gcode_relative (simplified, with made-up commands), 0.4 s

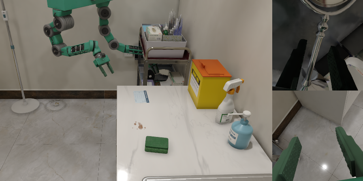R 450 -252 810, 70 -9 -71, -14 -99 0, 60. L 450 501 518, 63 -27 -73, 76 0 65, 36. Base. Camera 1500 -1530 1647, -46 73 -51, 83 55 4

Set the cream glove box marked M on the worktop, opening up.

T2 G91 G1 X9.8 Y-5.3 Z-11.9 A-0.3 B-1.5 C0.4 S36.0
